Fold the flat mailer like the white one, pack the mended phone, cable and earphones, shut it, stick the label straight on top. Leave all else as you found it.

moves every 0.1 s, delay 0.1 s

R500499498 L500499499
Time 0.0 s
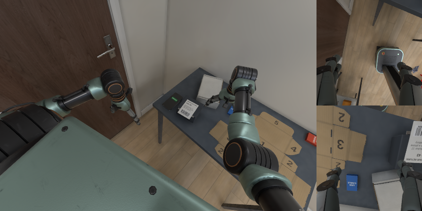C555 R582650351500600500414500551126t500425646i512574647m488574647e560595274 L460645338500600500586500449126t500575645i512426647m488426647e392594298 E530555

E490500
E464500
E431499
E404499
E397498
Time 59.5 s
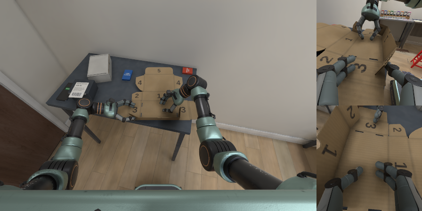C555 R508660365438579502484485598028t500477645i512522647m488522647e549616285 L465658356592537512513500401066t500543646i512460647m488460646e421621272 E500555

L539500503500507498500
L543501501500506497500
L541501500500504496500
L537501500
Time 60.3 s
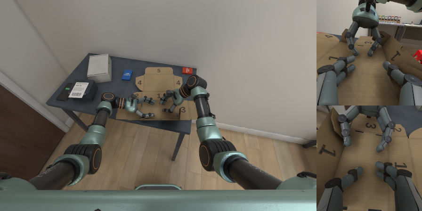C555 R508660365438578502484485598028t500477645i512522647m488522647e549616285 L492658360595531501502500400063t500541645i512460647m488460646e438618283 E500555

L488500502t500501500
L473499500500500502500
L461499498500499504500t500502500
Rt500495502 L454500496500499506500
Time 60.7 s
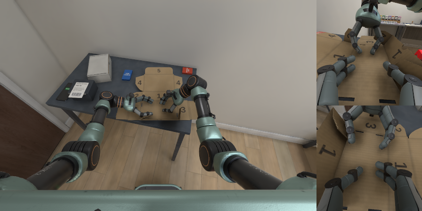C555 R508660365438578502484485598028t500477645i512522647m488522647e549616285 L487657361595532502502500400063t500540645i512460647m488460646e435616284 E500555

L445504491499499507500t500508500
L443503491499500506500t500514501
Rt500497502 L458495498501499504500t500506500
L481497501t500501500
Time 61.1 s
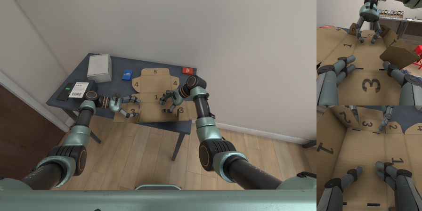C555 R508659365438578501484486598030t500475646i512522647m488523647e549616285 L468657360592539504505500400065t500542645i512460647m488460646e425617281 E500555

Rt500498501 Lt500498500
Rt500498501m500501500
L501500500
hold
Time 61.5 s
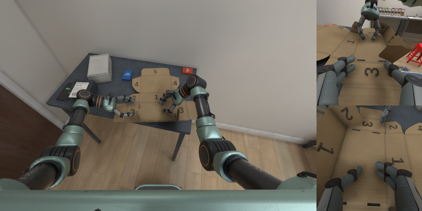C555 R507659365437578501484486598030t500475646i512522647m488523647e549616285 L462656360591541505505501400065t500542646i512460647m488460646e421616280 E500555

Rt500499501
L498498500499500501500t500506500i500493500m500493500
Rm500500499 L491495497499498502500t500515500i500484500m500485500
Rm500499500 L483491495501498504500t500519500i500481499m500481500
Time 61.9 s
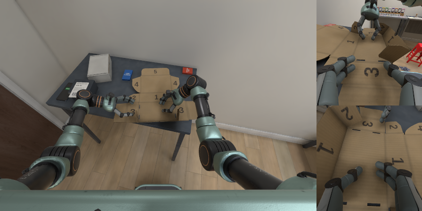C555 R507660364437578501484486598030t500476646i512522647m488523647e549616285 L462656360591541505505500400067t500543646i512459647m488458646e421616280 E500555

Rt500500501 L475486493506500507500i500486499
Rm500499500 L474483494513504508500
L480484496521509508500
Rt500500501 L486485499527514508500
